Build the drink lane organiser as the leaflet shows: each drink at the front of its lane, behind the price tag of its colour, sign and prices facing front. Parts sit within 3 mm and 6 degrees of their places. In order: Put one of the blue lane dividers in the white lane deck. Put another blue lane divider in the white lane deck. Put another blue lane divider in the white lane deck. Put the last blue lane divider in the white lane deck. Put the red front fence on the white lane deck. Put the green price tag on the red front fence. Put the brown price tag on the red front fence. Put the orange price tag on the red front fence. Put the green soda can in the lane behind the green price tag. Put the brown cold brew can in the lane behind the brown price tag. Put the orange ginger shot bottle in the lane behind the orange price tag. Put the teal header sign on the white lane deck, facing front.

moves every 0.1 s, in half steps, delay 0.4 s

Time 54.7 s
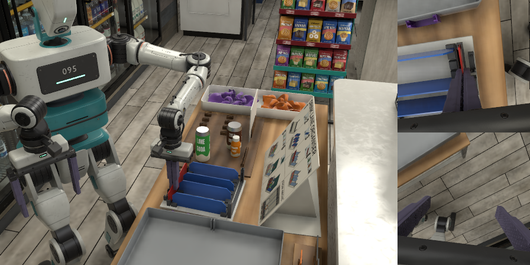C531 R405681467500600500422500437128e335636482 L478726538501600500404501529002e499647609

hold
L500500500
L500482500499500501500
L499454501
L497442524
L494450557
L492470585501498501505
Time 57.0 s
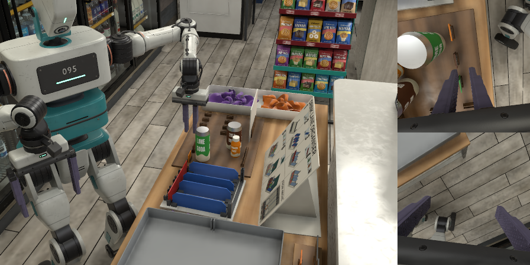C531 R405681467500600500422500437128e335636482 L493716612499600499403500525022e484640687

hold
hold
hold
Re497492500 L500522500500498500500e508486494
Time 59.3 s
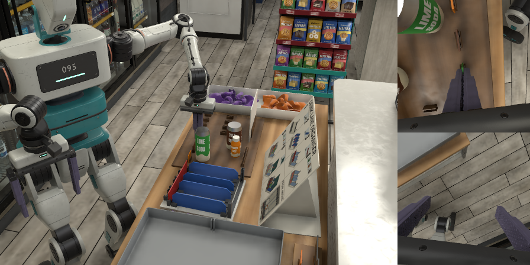C531 R405681467500600500422500437128e335635482 L498729621500600500403500524002e481638689

L477458416500502500500
L473470402
L472480398500502500500
Re499500501 L470488397e558502396
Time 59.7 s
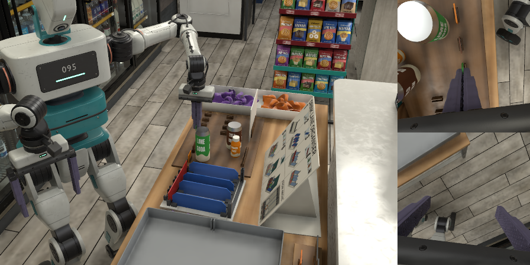C531 R405681467500600500422500437128e335635482 L497716617500600500403500523002e481637690

L470492397499502501500
L470496397
L470504397497502500500
L471512395
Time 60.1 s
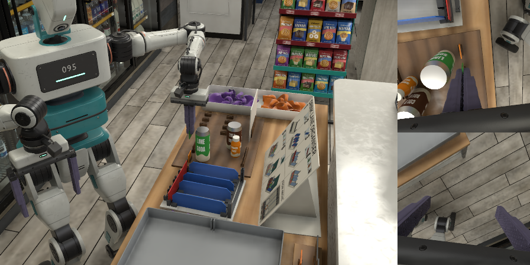C531 R405681467500600500422500437128e335635482 L490708594500600501403500525002e495640672

L470516397499502499500
L470522399e498508390
L470526399497502500500e490508396
L472528398497502500500e483510400
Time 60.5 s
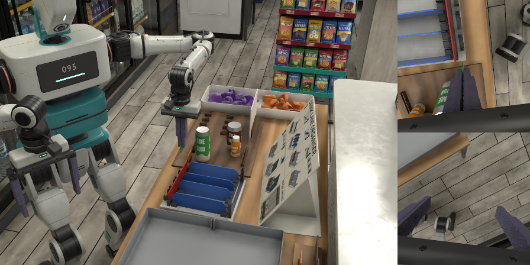C531 R405681467500600500422500437128e335635482 L484708574500600500403500526002e503640647

L473530405
L482538431497502500500
L490546461
L499532483
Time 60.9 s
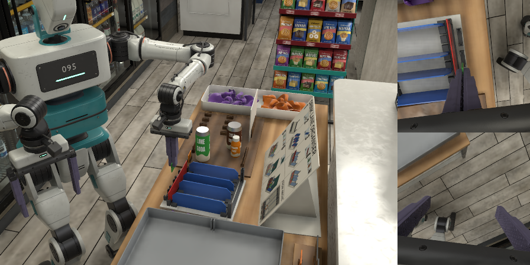C531 R405681467500600500422500437128e335635482 L477712551500600501404500527002e503642622

L501510496
hold
hold
hold
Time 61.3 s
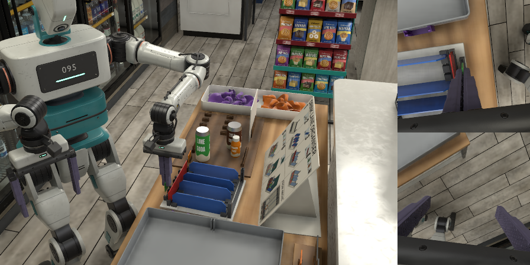C531 R405681467500600500422500437128e335635482 L472722536499600500404499528002e498647606

L501506501
L501510501
L499512501500502500500
L499510501
L500510500
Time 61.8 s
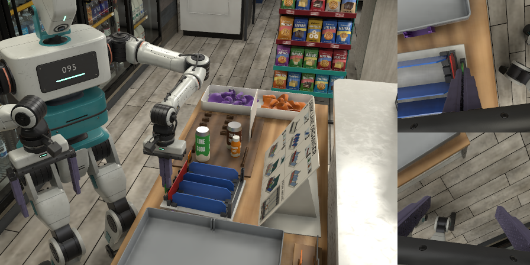C531 R405681467500600500422500437128e335635482 L472722535500600499404500528002e498647606

L500510500
L500510500
L500510500
L500510500
